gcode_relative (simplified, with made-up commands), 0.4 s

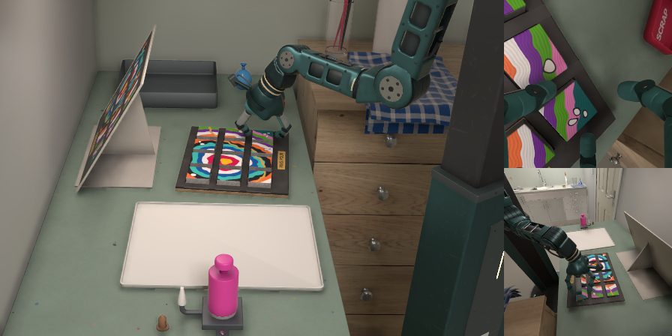R 496 90 49, 44 -32 -84, -18 -95 27, 71, tips 0 -45 153, 37 21 153, -37 22 153. Base. Camera -825 1038 850, 71 -50 -50, -55 -83 5

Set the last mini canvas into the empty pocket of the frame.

G91 G1 X0.5 Y-0.8 Z16.2 A0.0 B0.0 C0.0 S87.2
